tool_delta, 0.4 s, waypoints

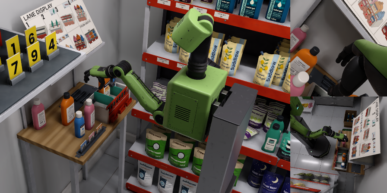R -190 1018 1518, -23 92 32, -88 -34 34, 60, tips 15 9 124, 24 84 125, 6 84 125, -10 40 66. Base. Camera 2125, 4 58 81, 100 -7 0

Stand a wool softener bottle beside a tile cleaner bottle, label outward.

R534502514549511487501t500500500i500500500m500500500r500500499 B499500500
